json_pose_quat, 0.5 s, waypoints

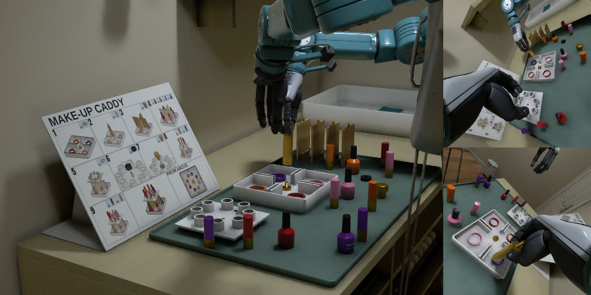R 486 -68 156, 1 0 -100, -4 100 0, 16, tips 15 29 124, 24 60 126, 6 60 125. L 356 259 258, 0 0 -100, -71 71 0, 35, tips 15 -22 124, 24 -72 125, 6 -72 125. Base. Camera -208 1301 562, 52 -80 -28, -84 -54 -2
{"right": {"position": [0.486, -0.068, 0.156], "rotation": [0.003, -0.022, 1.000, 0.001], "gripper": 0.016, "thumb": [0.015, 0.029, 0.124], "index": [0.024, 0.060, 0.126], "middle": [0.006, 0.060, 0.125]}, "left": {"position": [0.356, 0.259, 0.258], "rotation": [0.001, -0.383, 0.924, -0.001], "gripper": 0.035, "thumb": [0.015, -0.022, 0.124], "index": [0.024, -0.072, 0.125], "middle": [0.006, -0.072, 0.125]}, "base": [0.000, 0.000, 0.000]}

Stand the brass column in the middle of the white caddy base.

{"right": {"position": [0.458, -0.002, 0.145], "rotation": [0.001, -0.331, 0.944, 0.003], "gripper": 0.001, "thumb": [0.017, 0.044, 0.120], "index": [0.022, 0.053, 0.123], "middle": [0.006, 0.052, 0.122]}, "left": {"middle": [0.006, -0.071, 0.125]}}
